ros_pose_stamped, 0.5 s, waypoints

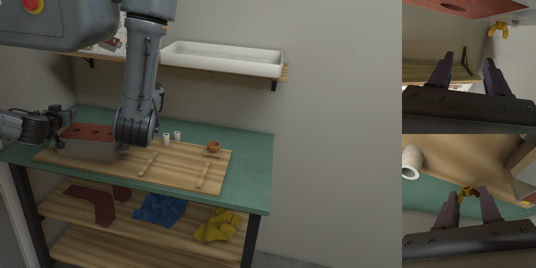R 406 -44 91, 34 31 -89, -69 73 -1, 35. L 274 214 167, 93 32 -21, -33 95 -1, 51. Base. Camera -598 -504 651, 86 19 -47, 24 -97 5
right_pose: {position: {x: 0.4055, y: -0.0436, z: 0.0907}, orientation: {x: -0.360, y: 0.903, z: 0.083, w: 0.219}}
right_gripper: {position: 0.0354}
left_pose: {position: {x: 0.2738, y: 0.2144, z: 0.1675}, orientation: {x: -0.130, y: 0.766, z: 0.102, w: 0.621}}
left_gripper: {position: 0.0513}
base: {forward: 0.0000, left: 0.0000, turn_left: 0.000}

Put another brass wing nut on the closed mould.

right_pose: {position: {x: 0.3634, y: -0.0362, z: 0.1235}, orientation: {x: -0.313, y: 0.839, z: 0.167, w: 0.412}}
right_gripper: {position: 0.0000}
left_pose: {position: {x: 0.2736, y: 0.2146, z: 0.1675}, orientation: {x: -0.130, y: 0.766, z: 0.102, w: 0.621}}
base: {forward: 0.0000, left: 0.0001, turn_left: 0.000}
